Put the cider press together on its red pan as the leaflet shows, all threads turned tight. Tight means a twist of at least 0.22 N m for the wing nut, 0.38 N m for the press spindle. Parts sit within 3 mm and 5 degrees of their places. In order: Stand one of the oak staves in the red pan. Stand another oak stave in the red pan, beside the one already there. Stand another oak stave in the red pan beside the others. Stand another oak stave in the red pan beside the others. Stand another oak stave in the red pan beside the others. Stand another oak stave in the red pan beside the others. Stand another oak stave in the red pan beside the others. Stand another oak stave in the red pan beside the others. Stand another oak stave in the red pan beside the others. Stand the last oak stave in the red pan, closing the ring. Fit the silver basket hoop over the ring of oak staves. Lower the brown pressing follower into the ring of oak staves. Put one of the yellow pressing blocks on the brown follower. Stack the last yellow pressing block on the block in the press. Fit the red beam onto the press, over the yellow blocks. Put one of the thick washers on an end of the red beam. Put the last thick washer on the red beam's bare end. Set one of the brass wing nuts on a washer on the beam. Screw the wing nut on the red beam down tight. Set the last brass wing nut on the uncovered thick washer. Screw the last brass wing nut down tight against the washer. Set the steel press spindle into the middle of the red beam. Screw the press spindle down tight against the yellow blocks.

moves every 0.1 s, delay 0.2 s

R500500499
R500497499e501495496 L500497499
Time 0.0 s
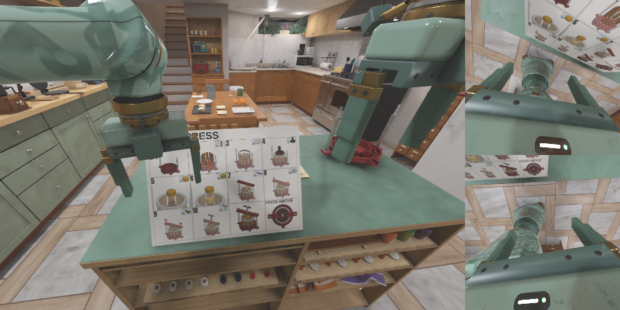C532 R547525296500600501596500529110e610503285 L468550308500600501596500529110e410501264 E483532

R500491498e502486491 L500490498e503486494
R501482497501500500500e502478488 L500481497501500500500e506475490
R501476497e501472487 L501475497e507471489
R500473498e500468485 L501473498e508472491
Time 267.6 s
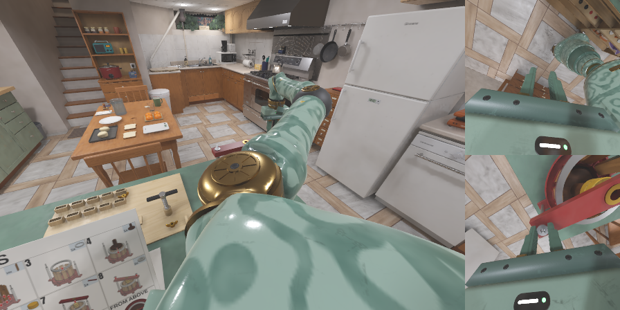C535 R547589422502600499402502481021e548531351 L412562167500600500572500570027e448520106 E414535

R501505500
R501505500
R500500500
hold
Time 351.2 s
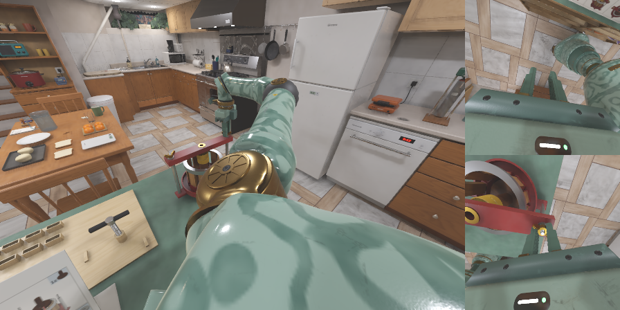C535 R494588422502600501544498590017e531528359 L412560167500600500572500570027e448519106 E414535

hold
hold
R500500500500504500523
hold
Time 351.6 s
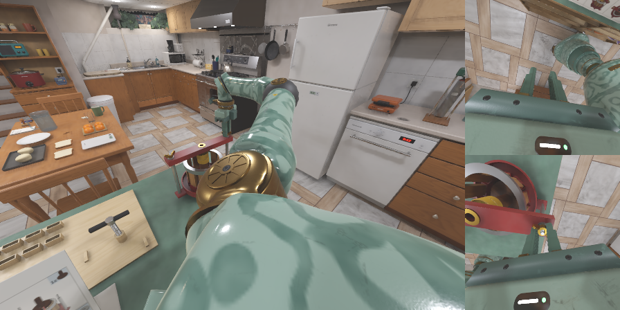C535 R494588421502600501546498589017e531528359 L412560167500600500572500570027e448519106 E414535

hold
hold
R500494500
R500486500500500500500
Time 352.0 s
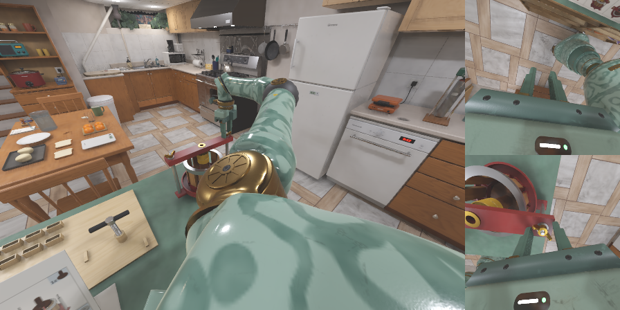C535 R494588421502600501549498587040e531528359 L412560167500600500572500570027e449519106 E414535

R497477493500498500500
R491472481500495500500
R483479466500491500500
R476496452499487500500e519498491
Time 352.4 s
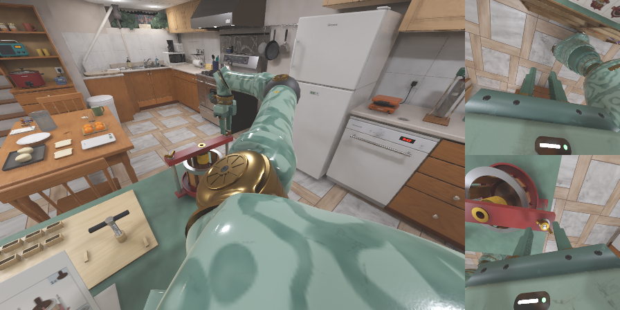C535 R492580418502600501546498589040e532524358 L412560167500600500572501570027e449519106 E414535

R470510442499485500506e517504493
R468516439499484500500
R467517439499484500500
R466516440498484501500
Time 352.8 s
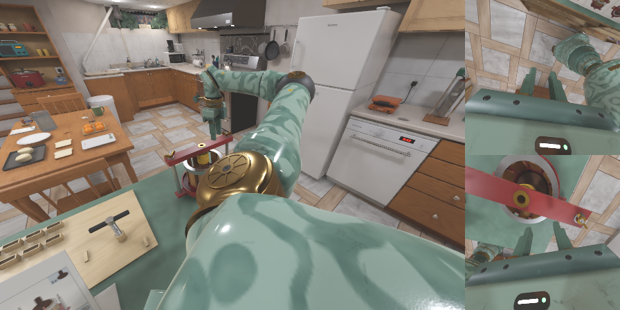C535 R479583394502600502524498597046e539524355 L412560167500600500572500570027e448519106 E414535

R464516442498483501500e488511508
R460516445498483500500
R457516447499483500500
R454516450499483501500
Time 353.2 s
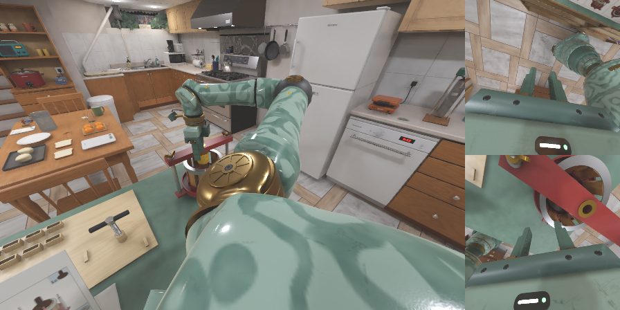C535 R465588373502600501504499600046e534527358 L412560167500600500572501570027e448519107 E414535

R450516453499483501500
R447516457499483501500
R445517460499483500500
R443516463499484501500
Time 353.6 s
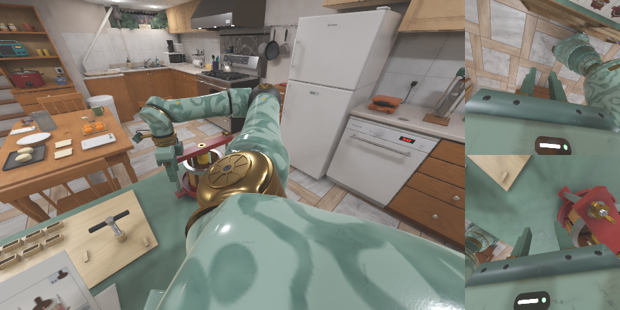C535 R444595354501600501480499598046e515534364 L412560167500600500572501570027e448519106 E414535

R441516465499484501500
R440515467500484501500e434526490
R443514469500485501500
R447512472500486502500
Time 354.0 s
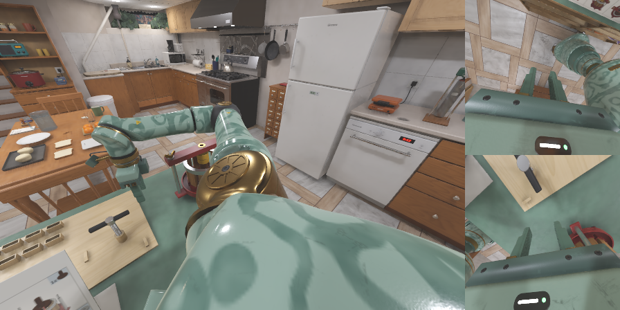C535 R417603338501600500455500589046e488547363 L412560167500600500572501570027e449519106 E414535

R458510478500488502500
R471507485500492501500
R483504491500495501500
R492502496
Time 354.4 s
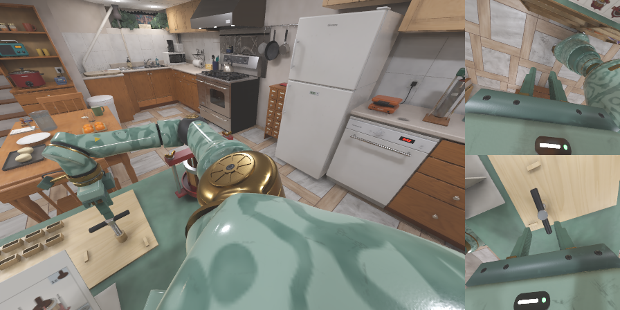C535 R403607330501600500443501583046e469552357 L412561167500600500572501570027e449519107 E414535

hold
hold
hold
hold
R501507502500498500497
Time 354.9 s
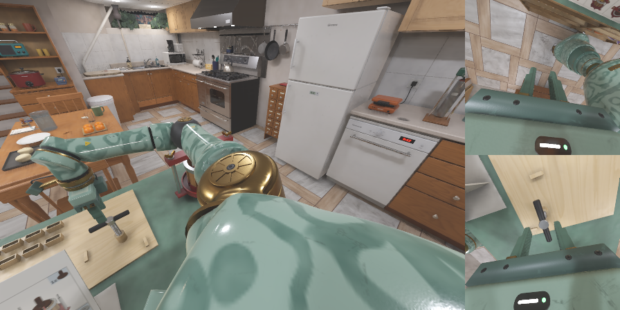C535 R400607329500600500442500581046e467553356 L412560167500600500572500570027e449519106 E414535

R503516504500497500497
R503526504500497500500
R502530503500498500500
R501526501
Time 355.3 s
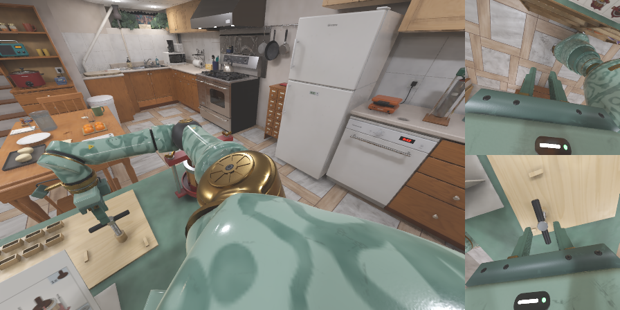C535 R401613330500600500439500579043e468555356 L412560167500600500572500570027e449519106 E414535

R501518500
R501509500
R500503500
hold
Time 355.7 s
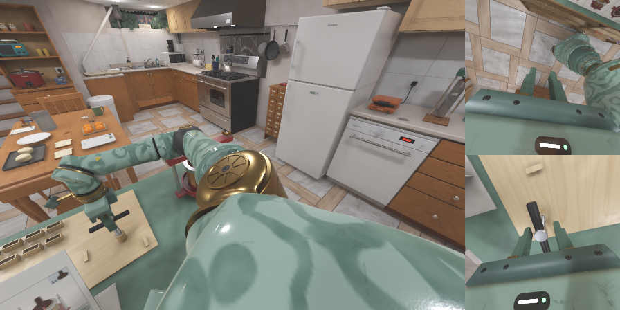C535 R401622331500600500438500579043e469558355 L412560167500600500572500570027e449519106 E414535

R500499500500500500460
R501499500500500500460
R501500500500500500466
hold
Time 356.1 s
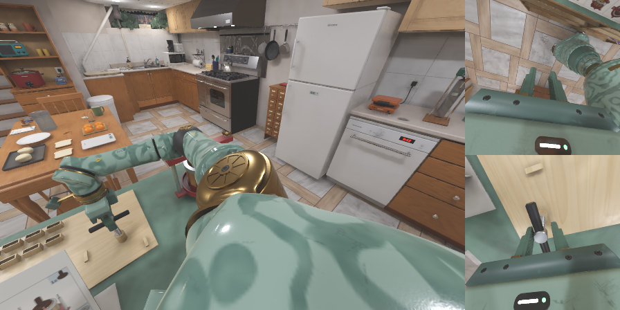C535 R401622331500600500438500579023e469558355 L412560167500600500572500570027e449519106 E414535

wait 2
R500491500
R500482500
R500474500
R502470500
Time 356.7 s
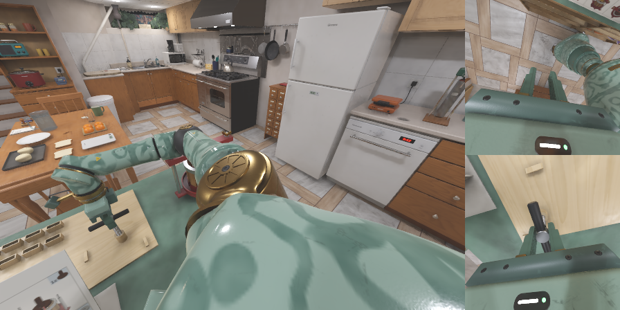C535 R401617331500600500438500579023e469557355 L412560167500600500572500570027e449519106 E414535

R504466501500499500500
R507464503
R519463509500497500500
R532463516500495500500
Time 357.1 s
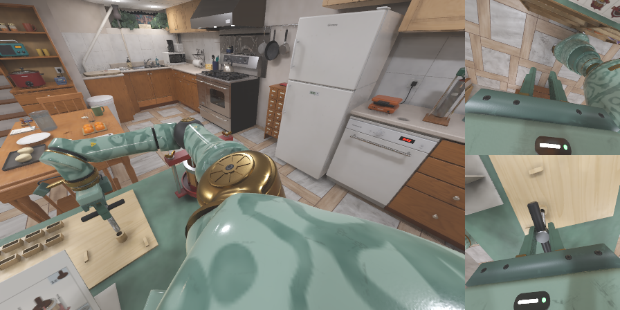C535 R403604332500600500438500578023e470551357 L412561167500600500572500570027e449519106 E414535

R545466523500493500500
R554470526500493500500
R558472528500492500500
R558472528500492499500
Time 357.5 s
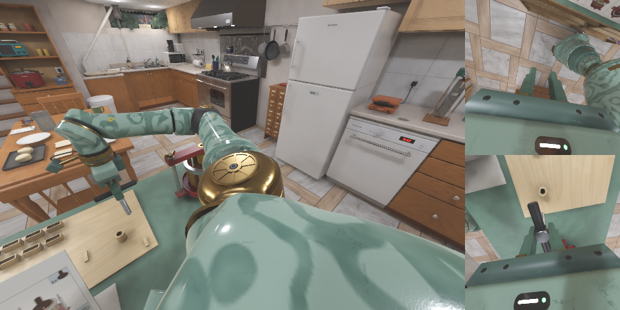C535 R419591340499600500431499573023e488544364 L412560167500600500572500570027e449519106 E414535

R558472528500492499500
R557472529500492499500
R555473532500491500500
R551472536500491500500e552489488
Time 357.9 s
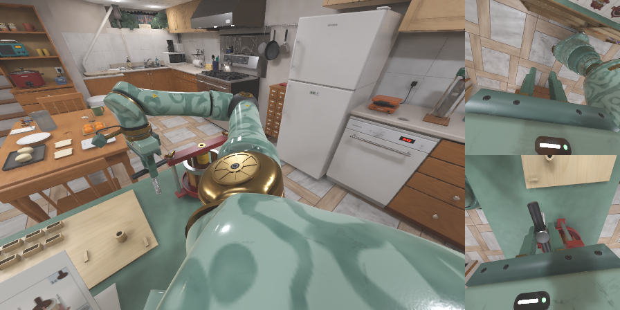C535 R446579353499600500422500563023e514536365 L412560167500600500572500570027e449519106 E414535

R543472544500492500500
R533472552500492500500
R522474559501492499500
R513476562501493500500
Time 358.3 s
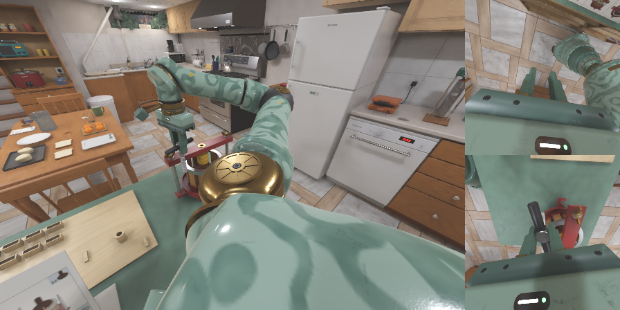C535 R461569369499600499416500554023e531531360 L412561167500600500572500570027e448520106 E414535

R507480560501494500500
R505486552501494500500
R503500533
R501511514
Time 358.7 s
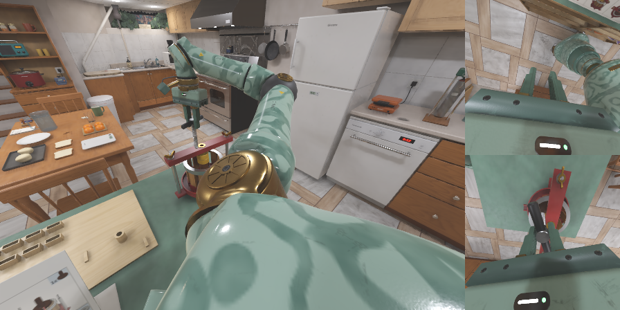C535 R466561392500600499411501546023e527524360 L412561167500600500572500570027e449520106 E414535

R500511503
hold
hold
hold
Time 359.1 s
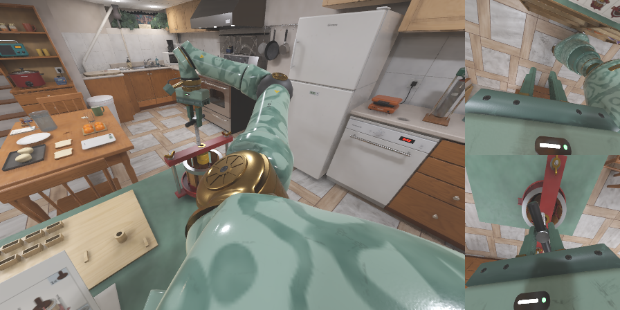C535 R466564396500600500411500545023e527525360 L412561167500600500572500570027e448520106 E414535

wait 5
R503499506501500500500e499503501
R505499511
R506501513501500500500
R505503511
R503502506501500499500
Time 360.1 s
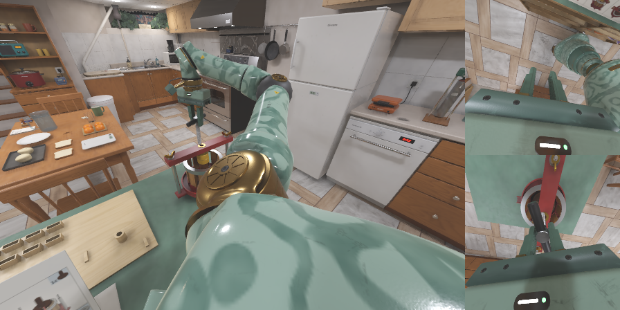C535 R467564399500600500411500545023e526526360 L412561167500600500572500570027e448520106 E414535

hold
hold
hold
R501499500
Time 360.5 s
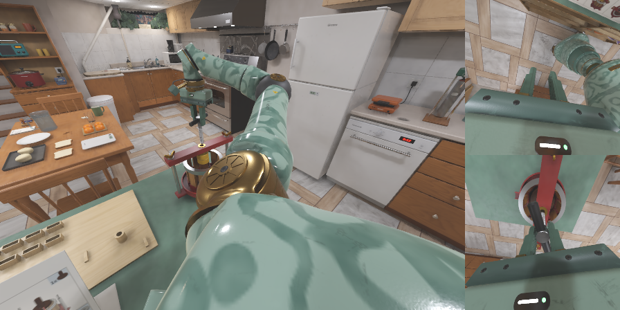C535 R468565401501600501411501545023e526526361 L412561167500600500572500570027e449520106 E414535

R501500500
R501501500
R500503499
R500504499
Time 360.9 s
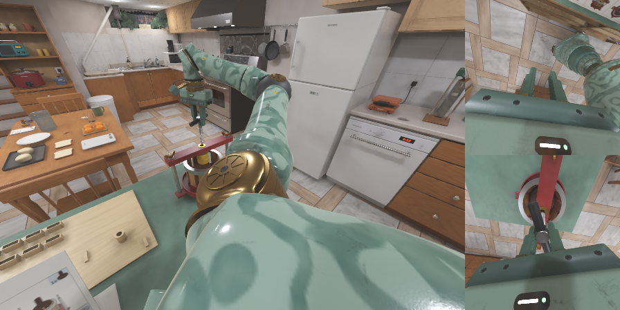C535 R468566401501600501411500545023e526526361 L412561167500600500572500570027e448520106 E414535

R500504500
R501503500
R501505500
R500499500
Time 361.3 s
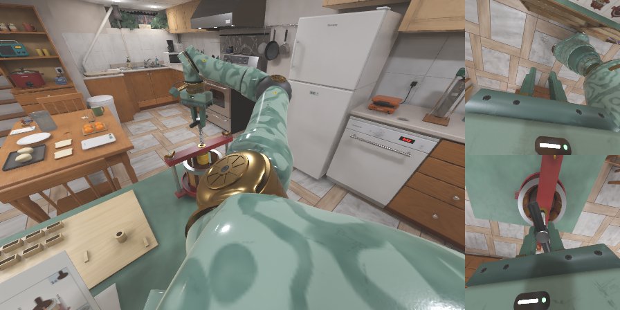C535 R468567401501600502411500545023e526527361 L412561167500600500572500570027e448520107 E414535

hold
hold
hold
hold
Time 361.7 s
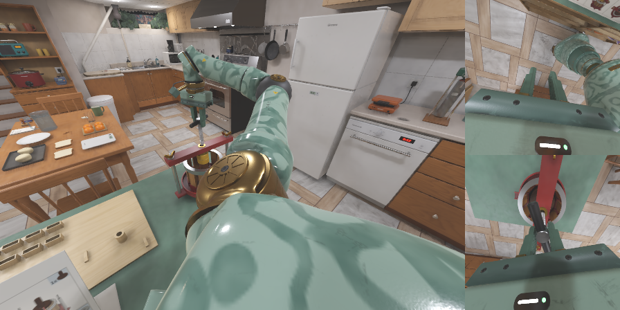C535 R468567401501600501411501545023e526526360 L412561167500600500572500570027e449520106 E414535

hold
R501500500
hold
R501501500
R500501500500500500500
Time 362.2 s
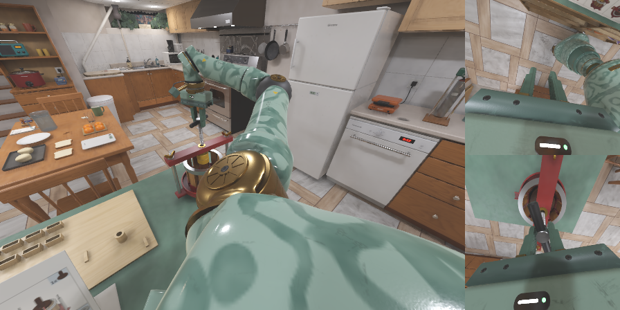C535 R468567401501600501411500545023e526526361 L412561167500600500572500570027e449520106 E414535

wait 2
R501501500
hold
R500501499
R499501500
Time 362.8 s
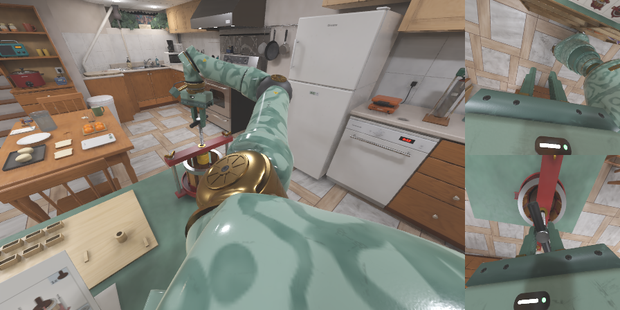C535 R469567401501600502411500545023e527526361 L412561167500600500572500570027e448520107 E414535

R499501501
hold
R501501501
hold
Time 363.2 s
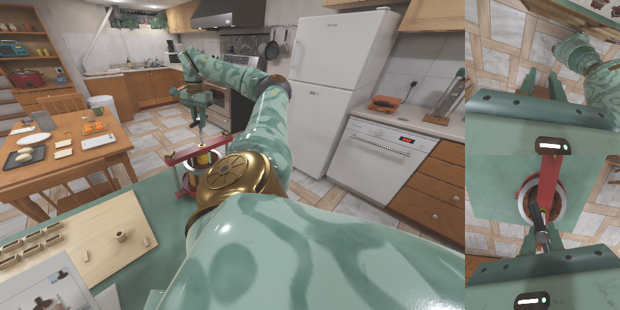C535 R468567401501600501411501545023e526526361 L412561167500600500572500570027e448520107 E414535

R501501501
R502501501
R502501500
R501501499
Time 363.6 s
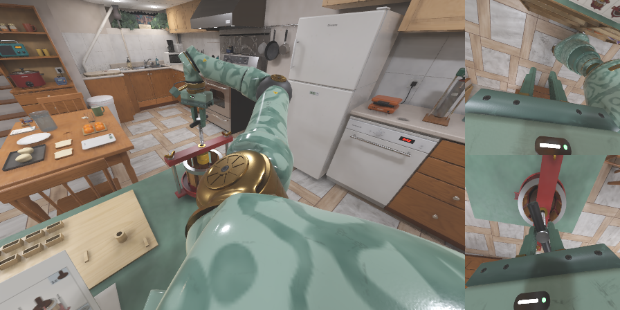C535 R469567401501600501411500545023e527526361 L412561167500600500572500570027e449520107 E414535

R501501498
R500501498
hold
R499501499
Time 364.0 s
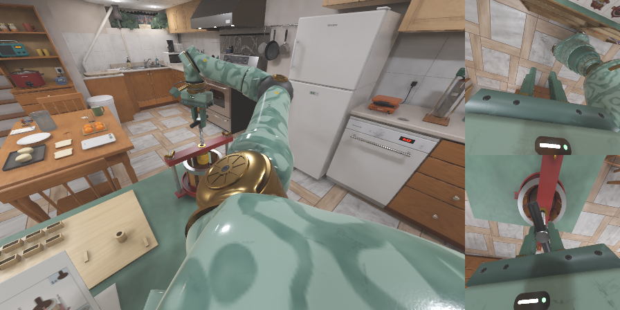C535 R469567401501600502411500545023e527526360 L412561167500600500572500570027e448520106 E414535

R498501500
hold
R498501501
R498501502
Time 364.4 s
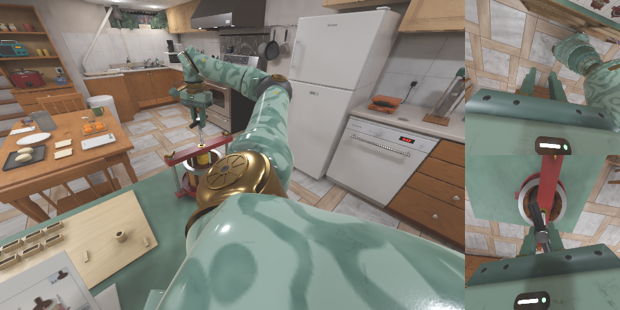C535 R468567401502600502411501545023e526526361 L412561167500600500572500570027e448520107 E414535

R498501502
R498501503
R499501503
R500500503
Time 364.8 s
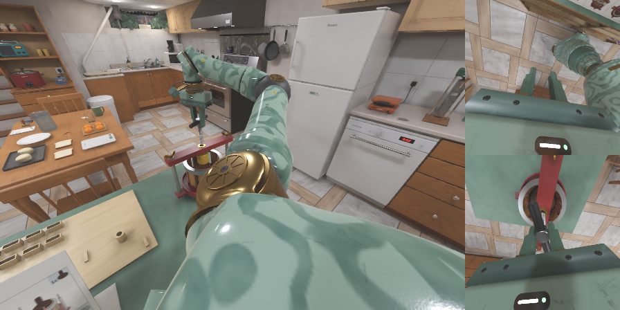C535 R468567401502600501411501545023e525526361 L412561167500600500572500570027e448520107 E414535

R502501502
hold
R503500500
R503501500
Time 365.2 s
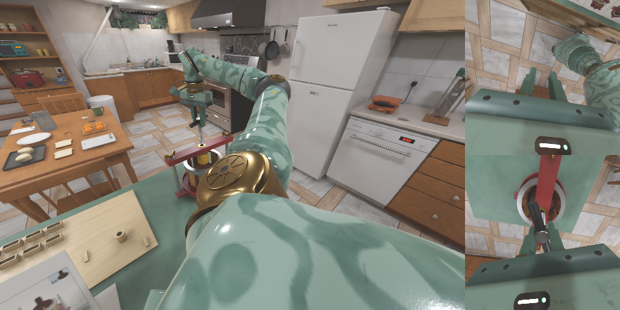C535 R468567402500600501411500545023e526526361 L412561167500600500572500570027e448520107 E414535

R503501499
R503501498
hold
R502501499
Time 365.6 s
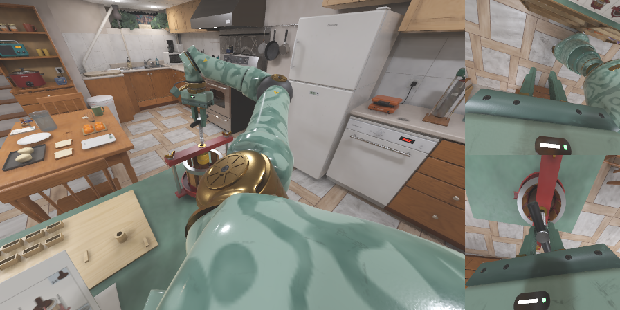C535 R469567402500600502411500545023e527526360 L412561167500600500572500570027e449520106 E414535

R501501498
R500501497
hold
R499501498
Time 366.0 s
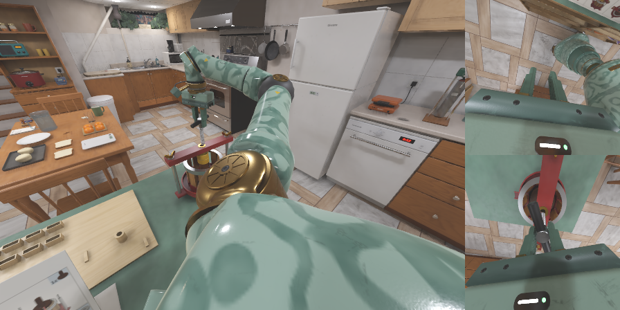C535 R469567401500600502411499545023e528526360 L412561167500600500572500570027e448520106 E414535

hold
R499501498
R498501498
hold
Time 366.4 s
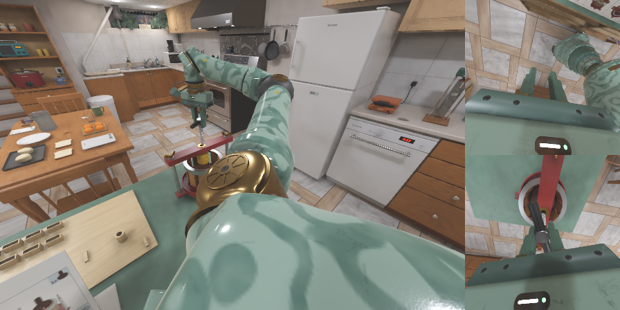C535 R469567401501600502411500545023e527526360 L412561167500600500572500570027e448520106 E414535

R498501500
R498501501
R497501501
R497500501
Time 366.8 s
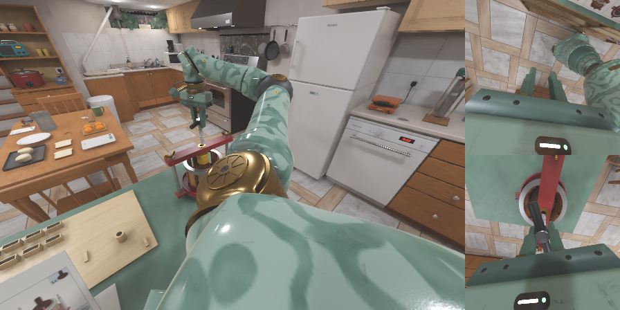C535 R468567400502600501411501545023e526526361 L412561167500600500572500570027e448520107 E414535

R497500502
R498501502
hold
R500500502
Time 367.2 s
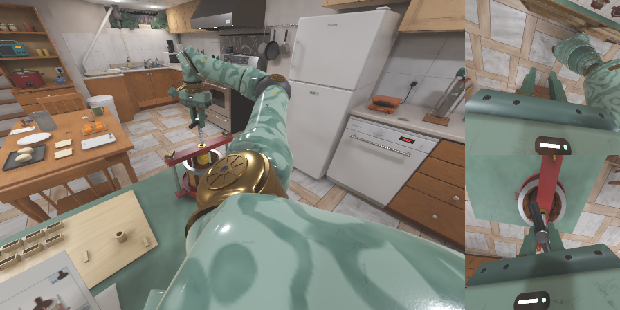C535 R468567401501600501411501545023e526526361 L412561167500600500572500570027e448520107 E414535

hold
R500501502
R501501502
hold
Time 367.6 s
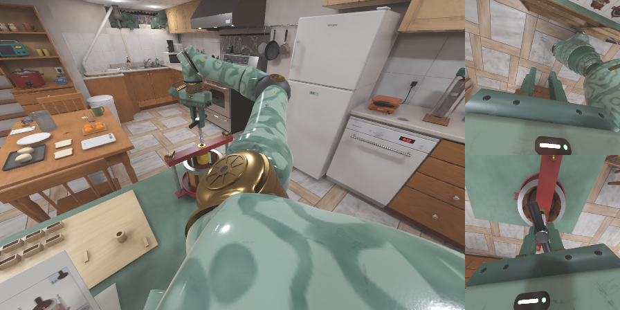C535 R468567401501600501411501545023e525526361 L412561167500600500572500570027e448520106 E414535

R501501503
R501501503
R501501503
R502501502
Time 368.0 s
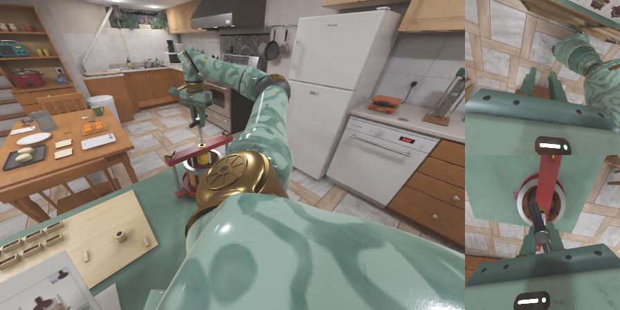C535 R468567402501600501411500545023e525526361 L412561167500600500572500570027e448520107 E414535

R502501500
hold
R502501501
R503500500
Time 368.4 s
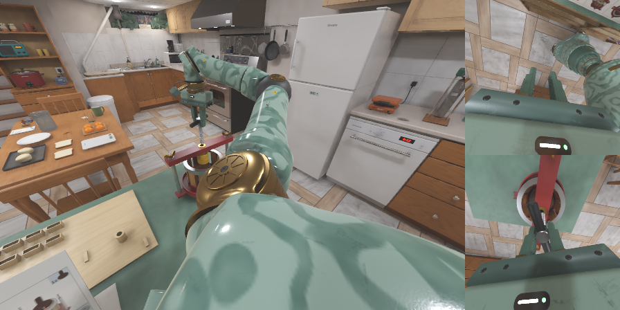C535 R468567402500600502411500545023e526526361 L412561167500600500572500570027e448520106 E414535

R503501500
R503501499
R503501499
hold
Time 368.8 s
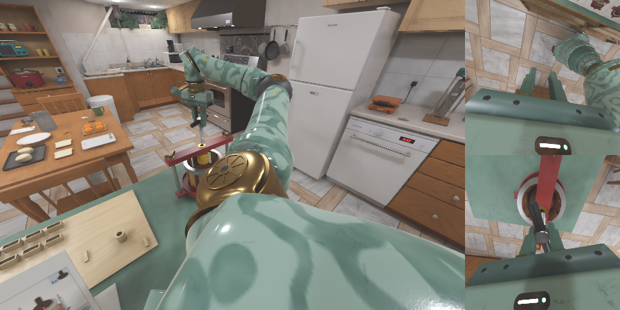C535 R469567402500600502411500545023e527526360 L412561167500600500572500570027e449520107 E414535

R502501499
hold
R501501498
R501501497
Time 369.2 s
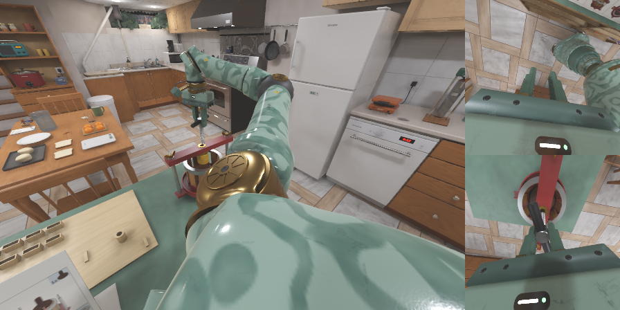C535 R469567402500600502411499545023e527526360 L412561167500600500572500570027e449520106 E414535

R501501497
R501501497
R500501497
hold
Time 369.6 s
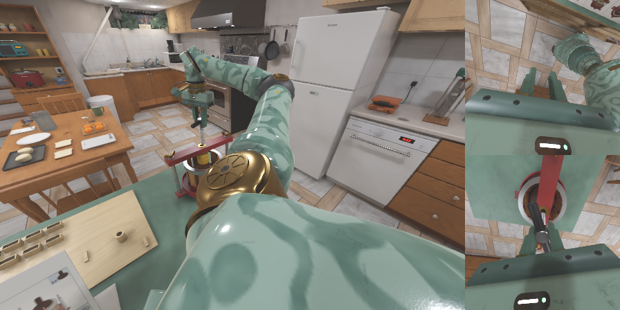C535 R469567401501600502411499545023e528526360 L412561167500600500572500570027e448520106 E414535

R500501498
R499501498
R499501498
R499501498
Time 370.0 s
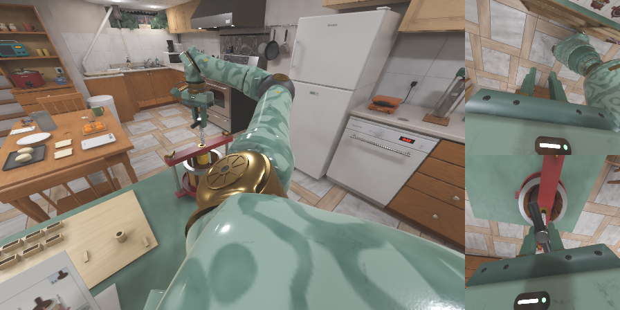C535 R469567401501600502411500545023e528526360 L412561167500600500572500570027e448520106 E414535

R499501498
R498501498
R498501499
R498501500
